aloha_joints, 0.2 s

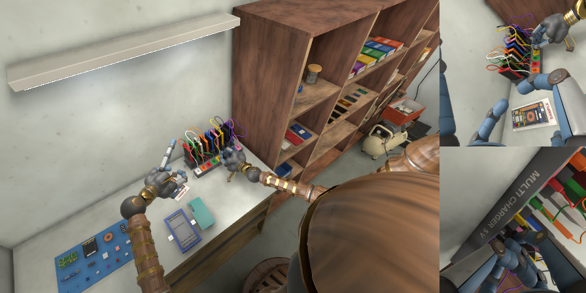R joints 11 5 -31 71 -75 -21 86, 795 -115 63, 95 -4 -31, 31 -6 95, 0, tips 0 33 117, 9 7 176, 0 -8 151, -10 7 176. L joints 82 33 -88 96 86 -54 29, 719 222 259, 52 -75 -42, -82 -57 0, 30, tips 0 25 163, 146 0 157, 0 -25 162, -144 0 160. Torso joints 643. Base. Camera 138 368 1020, 55 -38 -74, -59 -81 -3
[1.423, 0.580, -1.529, 1.678, 1.508, -0.941, 0.511, 0.15, 0.000, 0.025, 0.163, 0.146, 0.000, 0.157, 0.000, -0.025, 0.162, -0.144, 0.000, 0.160, 0.185, 0.087, -0.537, 1.241, -1.307, -0.367, 1.508, 0.00, 0.000, 0.033, 0.117, 0.009, 0.007, 0.176, 0.000, -0.008, 0.151, -0.010, 0.007, 0.176, 0.643, 0.000, 0.000, 0.000]

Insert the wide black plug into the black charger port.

[1.422, 0.581, -1.528, 1.678, 1.508, -0.941, 0.512, 0.15, 0.000, 0.025, 0.163, 0.146, 0.000, 0.157, 0.001, -0.025, 0.162, -0.147, 0.000, 0.156, 0.185, 0.082, -0.536, 1.248, -1.280, -0.369, 1.480, 0.00, 0.000, 0.035, 0.122, -0.009, 0.001, 0.164, 0.000, -0.021, 0.139, 0.011, 0.001, 0.163, 0.642, 0.000, 0.000, 0.000]
